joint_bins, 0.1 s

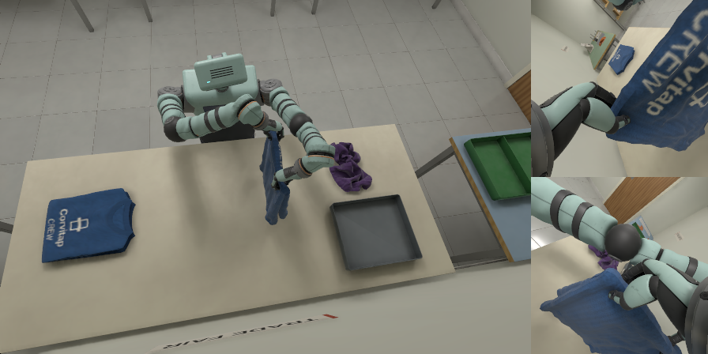R joints 135 24 -53 68 136 -97 21, 449 167 351, 13 0 -99, 1 100 0, 2, tips 16 34 102, 19 50 105, 5 49 105. L joints 123 41 -29 32 148 -144 -3, 638 167 351, 13 0 -99, 0 100 0, 5, tips 13 -32 103, 17 -49 105, 4 -50 105. Torso joints 115. Base. Camera 957 3 1202, -38 12 -92, 16 99 6

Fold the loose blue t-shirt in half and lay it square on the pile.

130 127 128 126 129 127 128 0 128 128 128 128 128 128 128 128 128 130 128 128 126 127 127 127 0 128 128 128 128 128 128 128 128 128 128 128 128 128
